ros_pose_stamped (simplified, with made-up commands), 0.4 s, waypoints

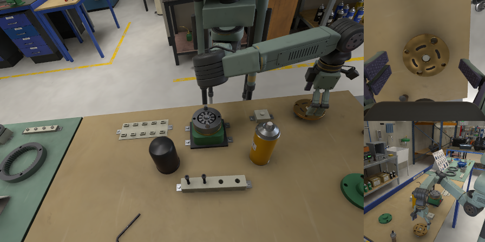R 459 317 69, 0 -1 -100, -100 2 0, 120. Base. Camera 1030 45 600, -61 -26 -75, -22 96 -15
pose: {position: {x: 0.4595, y: 0.3166, z: 0.0690}, orientation: {x: 0.698, y: -0.716, z: 0.005, w: 0.004}}
gripper: {position: 0.1200}
base: {forward: 0.0000, left: 0.0000, turn_left: 0.000}

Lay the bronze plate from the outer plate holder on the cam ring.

pose: {position: {x: 0.4561, y: 0.3265, z: 0.0496}, orientation: {x: 0.692, y: -0.722, z: 0.002, w: 0.001}}
base: {forward: 0.0000, left: -0.0003, turn_left: 0.000}
